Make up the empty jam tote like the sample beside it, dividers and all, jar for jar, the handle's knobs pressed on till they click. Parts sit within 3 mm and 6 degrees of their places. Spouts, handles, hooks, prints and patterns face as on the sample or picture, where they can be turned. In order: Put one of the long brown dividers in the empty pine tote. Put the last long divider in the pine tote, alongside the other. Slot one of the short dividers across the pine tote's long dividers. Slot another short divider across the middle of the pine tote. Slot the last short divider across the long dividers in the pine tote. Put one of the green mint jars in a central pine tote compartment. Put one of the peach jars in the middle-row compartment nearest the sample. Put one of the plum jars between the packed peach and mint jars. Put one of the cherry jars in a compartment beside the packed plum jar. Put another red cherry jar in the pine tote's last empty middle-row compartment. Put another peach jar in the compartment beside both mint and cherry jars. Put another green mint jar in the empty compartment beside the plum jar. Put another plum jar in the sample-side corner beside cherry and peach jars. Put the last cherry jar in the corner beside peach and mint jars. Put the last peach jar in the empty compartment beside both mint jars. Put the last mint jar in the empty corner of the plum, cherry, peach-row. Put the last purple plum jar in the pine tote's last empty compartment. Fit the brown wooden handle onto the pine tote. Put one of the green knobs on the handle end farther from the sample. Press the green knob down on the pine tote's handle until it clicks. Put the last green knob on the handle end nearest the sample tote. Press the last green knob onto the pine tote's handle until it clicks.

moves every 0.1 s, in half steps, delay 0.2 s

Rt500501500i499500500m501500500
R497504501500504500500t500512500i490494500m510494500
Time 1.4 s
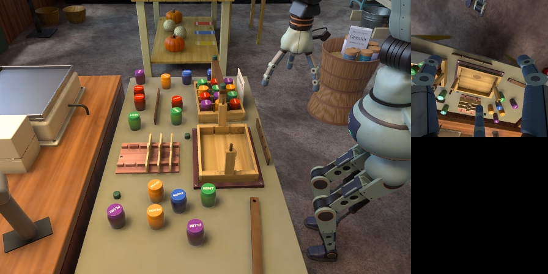C539 R561607460500600500480500402142t500418647i571541647m429541647e635519498

R496508502500512500500
R492516504500520500500t500510499i491495499m509495499
R487524506500528500500t500507499i491495499m509495499
R484532506500534500500t500506500i490495500m510495500
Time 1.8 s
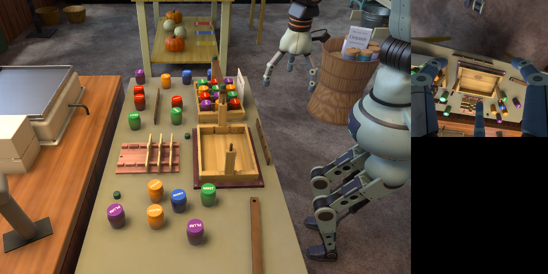C539 R560608461500600500474500403126t500429647i561535647m439535647e634519498

R482538505500536500500t500505500i490494500m510494500
R481540507500536500500t500506500i489494500m511494500
R483540508500534500500t500507500i490494500m510494500
R484540506500534500500t500508500i490494500m510494500
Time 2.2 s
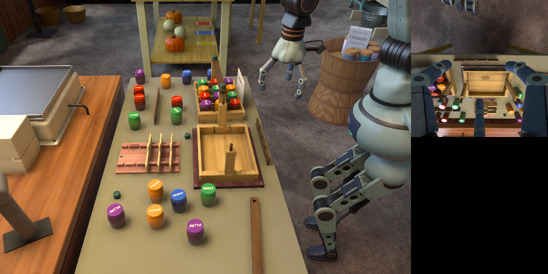C539 R557616462500600500451500413104t500437647i550529647m450529647e630521496

R484542506499536502500t500508500i490494500m510494500
R486542507499534502500t500509500i490494500m510494500
R487542506500534500500t500509500i490494500m510494500
R488542504500534500500t500511500i490494500m510494500
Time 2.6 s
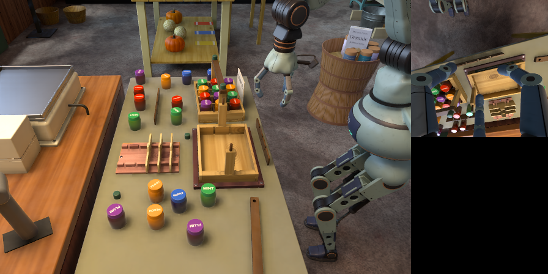C539 R553625463500600500429500429078t500446646i538522647m462522647e625524495

R488542504502534501500t500512500i490494500m510494500
R491542503502536501500t500512500i490494500m510494500
R492542504500536500500t500512500i495497500m505497500
R492544504499534502500t500512500i496498500m504498500
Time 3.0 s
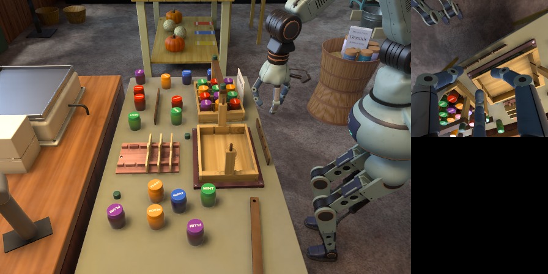C539 R550634464500600500413500450051t500460647i526515647m474515647e620527494

R493544503499534502500t500503499i494497498m506497498
R494544501500534500500t500513495i481489491m519489491
R496546502500536500500t500505499i494497498m506497498
R497544501500530500500t500515495i486492492m514492492
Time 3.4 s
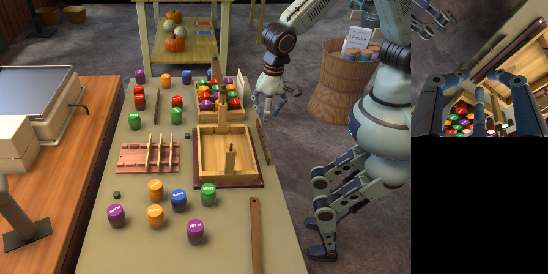C539 R549644465500600500403500475033t500471646i519511646m481511646e615530492

R499544502500522500500t500498503i511506505m489506505
R500540500499512502500t500496503
R500538500
R500530500
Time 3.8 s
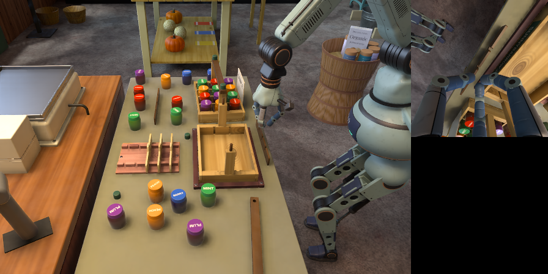C539 R548654465500600500400500495016t500480644i512507643m488507643e610534491

R500520500500500500500
R500510500
hold
hold
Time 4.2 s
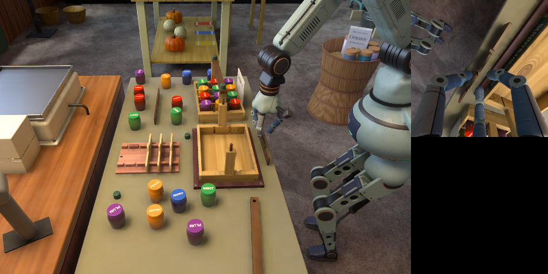C539 R548659465500600500400500496033t500476647i521512647m479512647e607537490

R500502500
R500512500
R500524500
R499532502
R499532502
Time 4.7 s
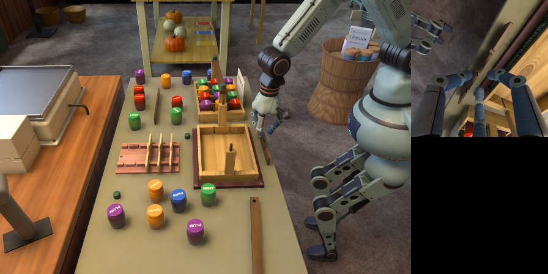C539 R548661465500600500400500496033t500476647i521512647m479512647e606538489

R500526500
R502516501
R502508501
hold
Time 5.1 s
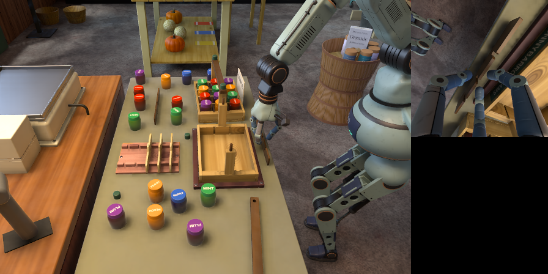C539 R548667465500600500400500496033t500476647i521512647m479512647e603541488

hold
hold
Rt500505500i495497500m505497500
hold
Rt500505500i495497500m505497500
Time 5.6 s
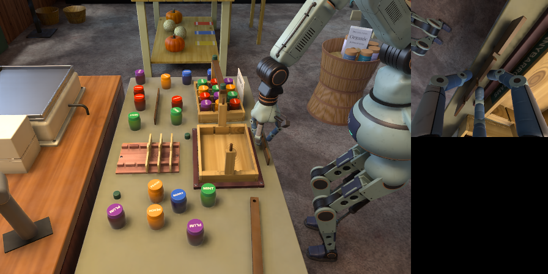C539 R548668466500600500400500496033t500476647i521512647m479512647e603541488

Rt500505500i495497500m505497500
Rt500505500i495497500m505497500
Rt500505500i495497500m505497500
Rt500505500i495497500m505497500
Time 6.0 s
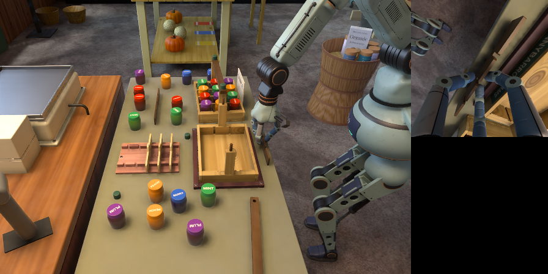C539 R548668466500600500400500496019t500483647i515509647m485509647e603541488

Rt500505500i495497500m505497500
Rt500505500i495497500m505497500
Rt500500499i494496499m501499499
Rt500503498i497498498m503498498
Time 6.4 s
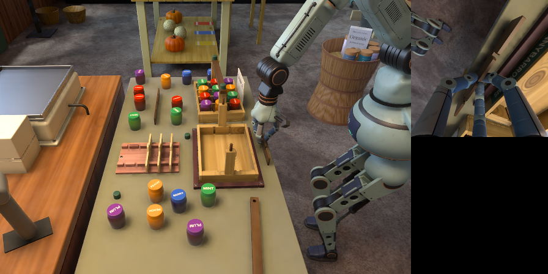C539 R548668466500600500400500496008t500488647i510506648m490506648e603541488

Rt500512494i488492492m513492492
Rt500521489i480487484m522486484
Rt500525484i474483477m527483477
Rt500524485m525483479
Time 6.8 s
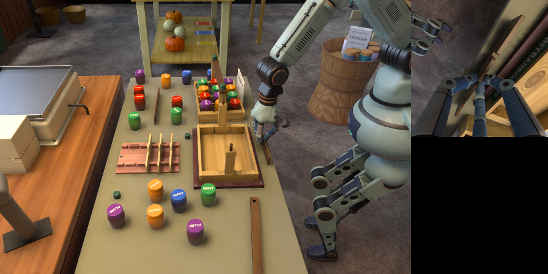C539 R548668466500600500400500496002t500489647i506505646m494505646e603541488

Ri475483478m524483479
Rt500523486m525484478
hold
hold
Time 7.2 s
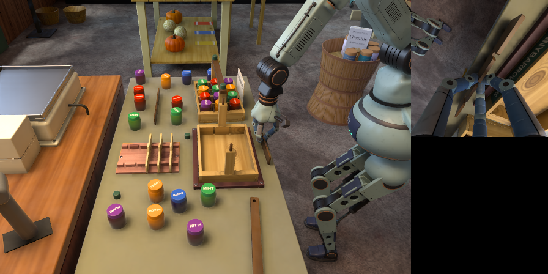C539 R548668466500600500400500496000t500490646i506505646m495505645e603541488

R500488500i474484478
R498472499500502500500
R493450496
R483434489
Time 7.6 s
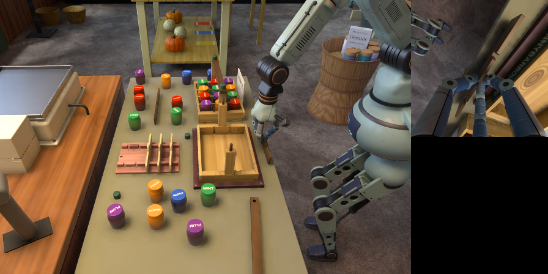C539 R548667466500600500400500496000t500490646i506505646m495505645e603541489

R462436477499500497500
R442446464501502496500
R426470453
R421490450
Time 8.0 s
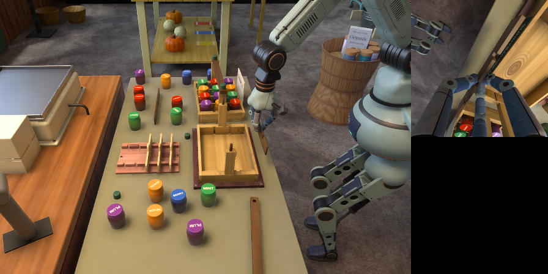C539 R542653462501600500400501497000t500490646i506505646m495505645e606538489

R424508455
R436516463500502500500
R459520475
R480518487500500500500
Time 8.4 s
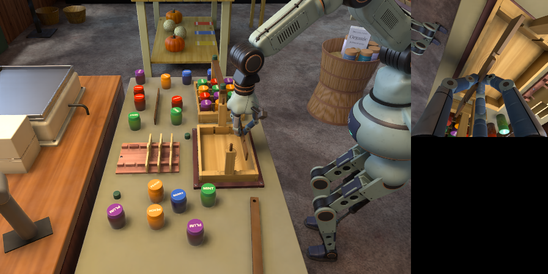C539 R526652452502600500400502498000t500490646i506505646m495505645e598549483

R493512496
R497506498
R497502501
hold
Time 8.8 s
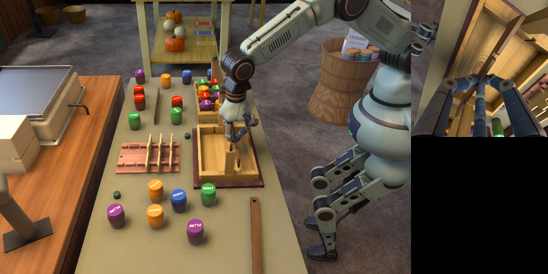C539 R522655449503600500400503499000t500490646i506505646m495505645e593557480

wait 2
R501502498
R501506498498500499500
R500510500
R499512502
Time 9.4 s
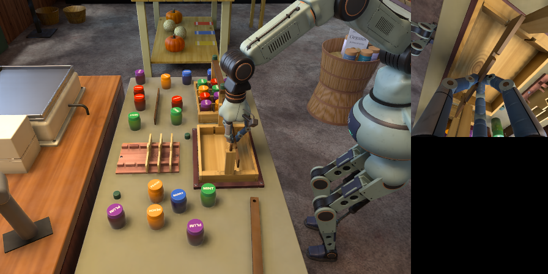C539 R521656449503600500400503499000t500490646i506505646m495505645e593557480

R500514500
R500518500
R500524500
R500528500
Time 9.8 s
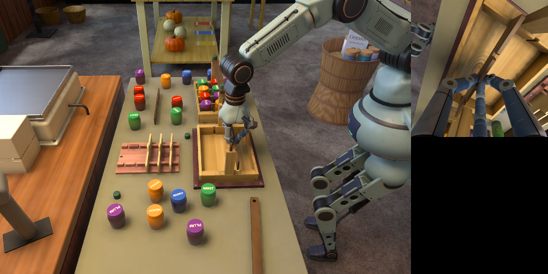C539 R521658449503600500400503499000t500490646i506505646m495505645e592558480

R500528500
R500524500
R500518500
R500510500
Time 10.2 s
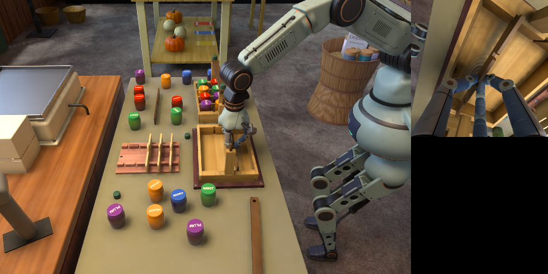C539 R521664449503600500400503499000t500490646i506505646m495505645e591561479

hold
hold
hold
Rt500512494i486491491m514491491
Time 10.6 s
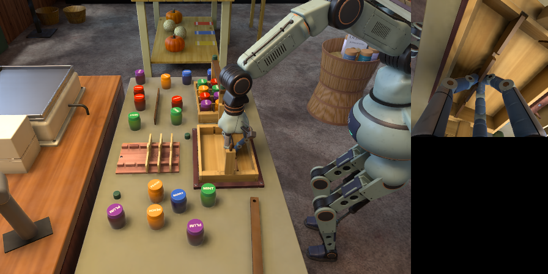C539 R521667449503600500400503499000t500490646i506505646m495505645e590562479

Rt500500499i499500500m501500500
Rt500498500i502501500m498501500
Rt500496499i503502499m497502499
Rt500491500i509505500m491505500
Rt500490499i509504500m490504500
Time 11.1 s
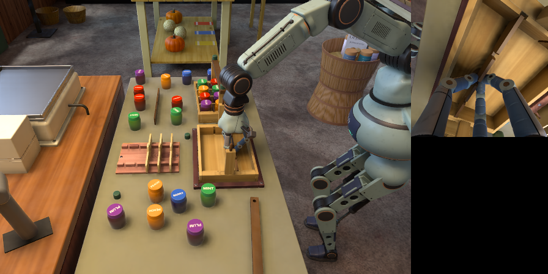C539 R521666449503600500400503499004t500488647i507506647m494506646e590562479

Rt500494500m492503501
Rt500499500i504501500
R500494500m498500501
R500484500
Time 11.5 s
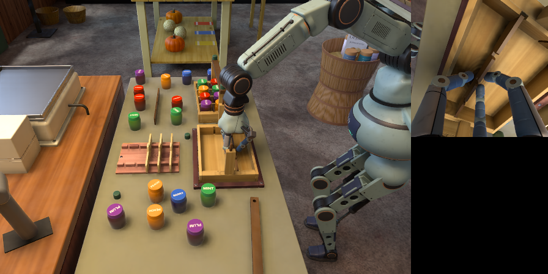C539 R521666449503600500400503499023t500478646i515510646m485510646e590562479

R500466500i501500500m499500500
R500446500
R500428500
R500416500
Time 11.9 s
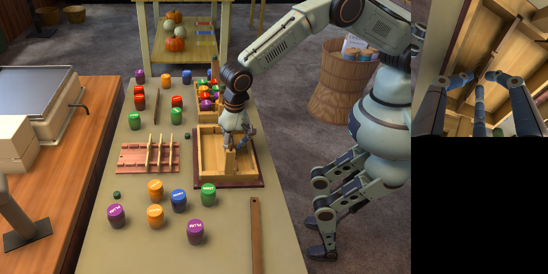C539 R521663449503600500400503499024t500479646i517510646m483510647e591560480

R501412498
R500412500
R500416500
R500424500
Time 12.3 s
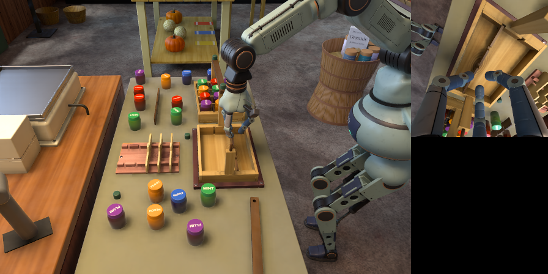C539 R521645449503600499400503499025t500479646i518510646m483510646e595553481

R500440500
R500458500
R500476500
hold
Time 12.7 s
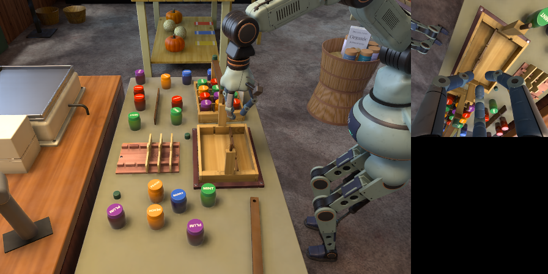C539 R521629449503600499400503499025t500479646i518510646m483510646e598548482

hold
hold
R502500501
hold
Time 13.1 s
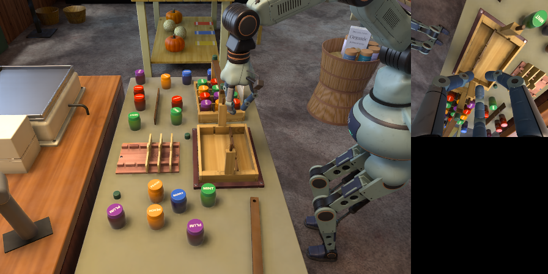C539 R521626449503600500400503499025t500479646i518510646m483510646e599548482

B506499502
B516499507
R494502501 B528498512
B539497515
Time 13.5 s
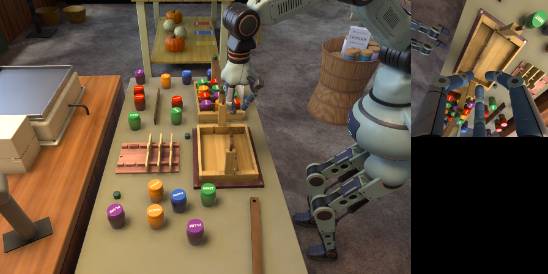C539 R521625449503600500400503498025t500479646i518510646m483510646e598548482

B548496519
B555496523
B560496525
B564495526
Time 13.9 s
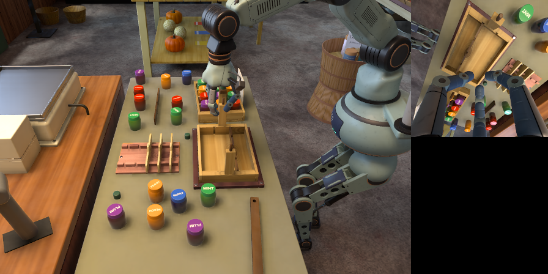C539 R506625446503600500400503493025t500479646i518510646m483510646e584548484

B565495526
B564496526
B562496526
B556496523
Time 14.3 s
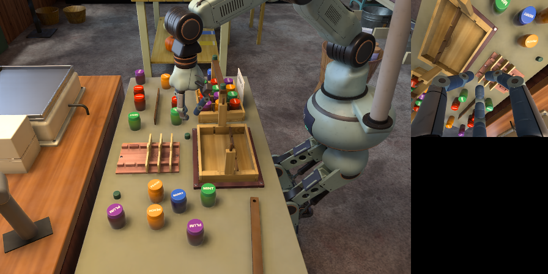C539 R484625441503600500401503485025t500479646i518510646m483510646e559548484

B551496521
B543497518
B532497514
B521498509
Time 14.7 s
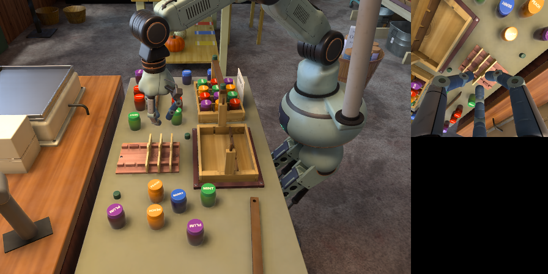C539 R465626435503600500402503478025t500479646i518510646m483510646e536548483

B510499504
hold
hold
hold
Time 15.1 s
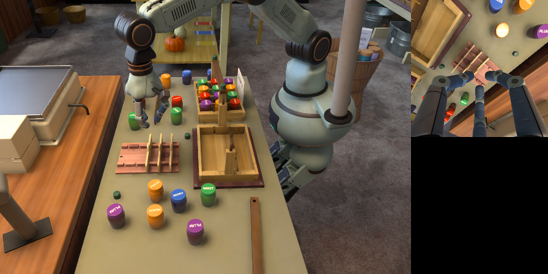C539 R459626432503600500403503476025t500479646i518510646m483510646e527548482

hold
hold
hold
hold
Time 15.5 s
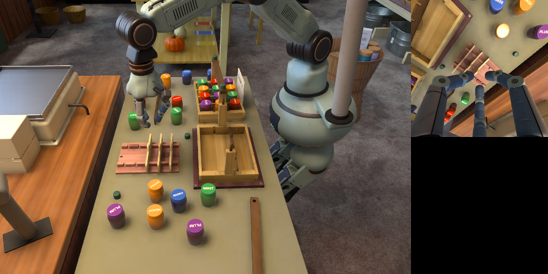C539 R460626432503600500403503476025t500479646i518510646m483510646e528548482

R498502513t500496500i504502500m496502500
R496506531500502500500
R495510554500506500500
R492514574499506502500
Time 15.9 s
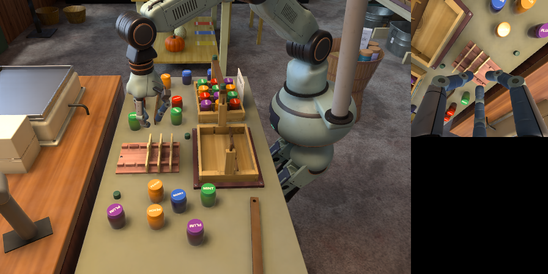C539 R459626434503600500403503476028t500478646i519511646m481511646e527547483

R490520592499506502500
R490522602502506501500
R490524606502506501500
R488524605502506501500
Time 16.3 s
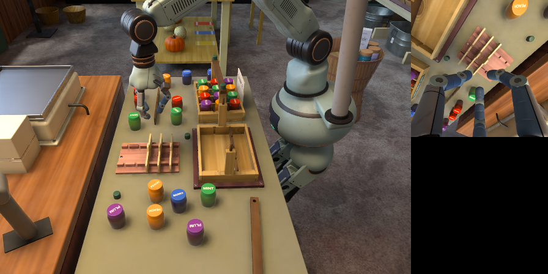C539 R458630452502600499402502481033t500476646i521512646m479512646e529542491

R488526605502506501500
R488528605500506500500
R489530603500506500500
R489532603501506503500
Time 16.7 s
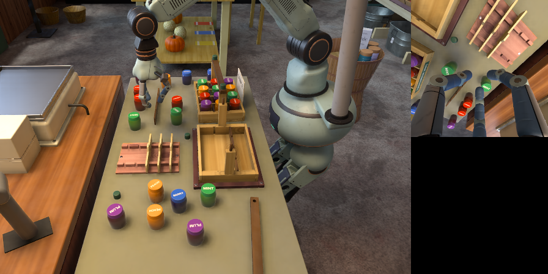C539 R455635475502600500401502485033t500476646i521512646m479512646e529538501

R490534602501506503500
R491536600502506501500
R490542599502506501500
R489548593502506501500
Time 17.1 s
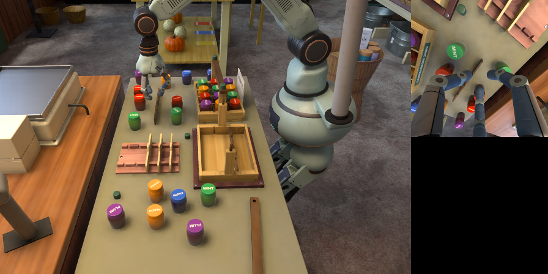C539 R453643498501600499401500490033t500476646i521512646m479512646e528537510

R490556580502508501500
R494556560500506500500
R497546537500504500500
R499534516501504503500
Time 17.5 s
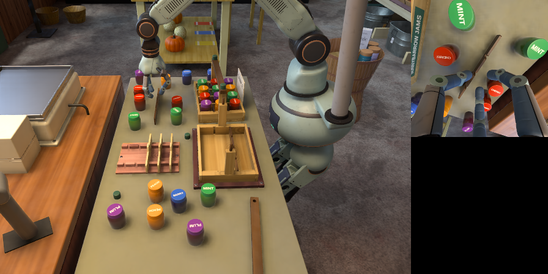C539 R451654516500600499400500495033t500476646i521512646m479512646e523541518

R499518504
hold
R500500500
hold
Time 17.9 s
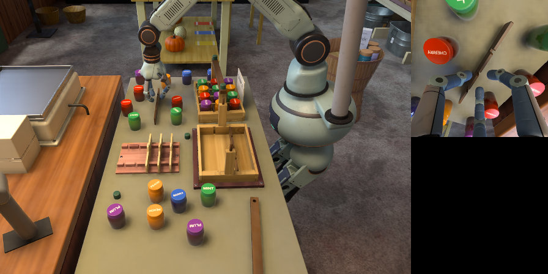C539 R450660520499600499400499497033t500476646i521512646m479512646e520544520

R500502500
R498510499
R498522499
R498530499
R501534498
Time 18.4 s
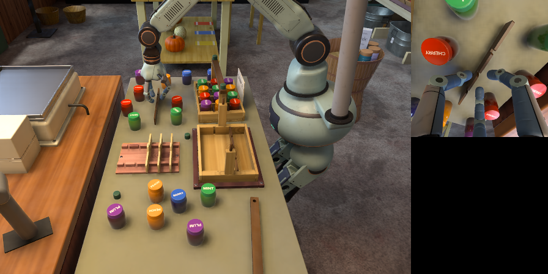C539 R450661520499600499400499497033t500476646i521512646m479512646e519544520

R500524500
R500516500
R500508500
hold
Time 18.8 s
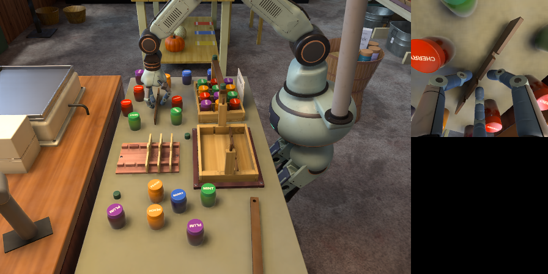C539 R450667520499600499400499497033t500476646i521512646m479512646e517548520

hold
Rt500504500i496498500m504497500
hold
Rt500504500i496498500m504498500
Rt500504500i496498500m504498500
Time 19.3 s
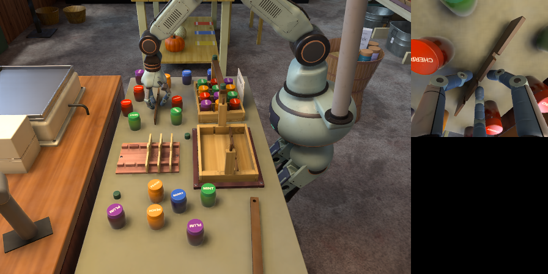C539 R450668520499600499400499497030t500478646i520511646m480511647e516548520

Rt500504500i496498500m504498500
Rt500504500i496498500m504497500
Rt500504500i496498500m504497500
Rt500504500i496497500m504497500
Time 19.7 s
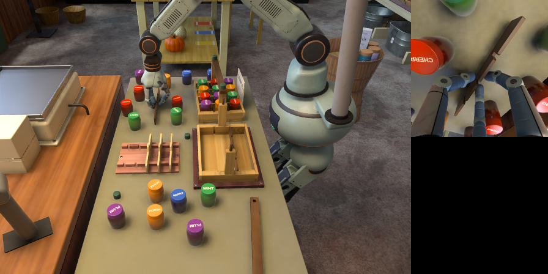C539 R450668520499600499400499497019t500483646i515509646m485509647e516548520

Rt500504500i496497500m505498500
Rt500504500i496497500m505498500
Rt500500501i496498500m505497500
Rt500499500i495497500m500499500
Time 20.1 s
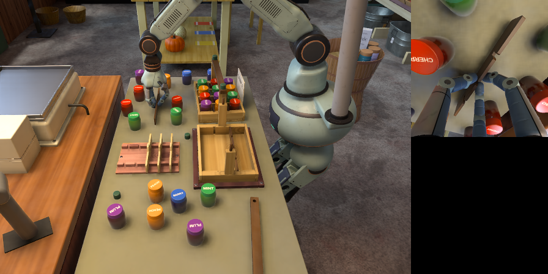C539 R450668520499600499400499497009t500487646i511506647m490506647e516548520

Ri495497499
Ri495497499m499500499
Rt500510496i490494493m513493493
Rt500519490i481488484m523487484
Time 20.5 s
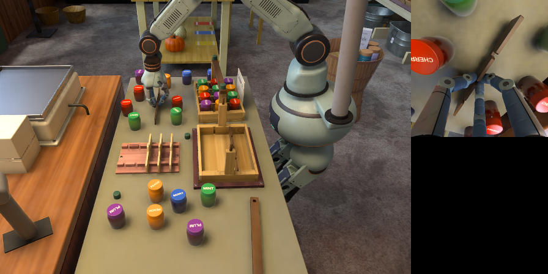C539 R450668520499600499400499497006t500486647i507504647m491505647e516548520

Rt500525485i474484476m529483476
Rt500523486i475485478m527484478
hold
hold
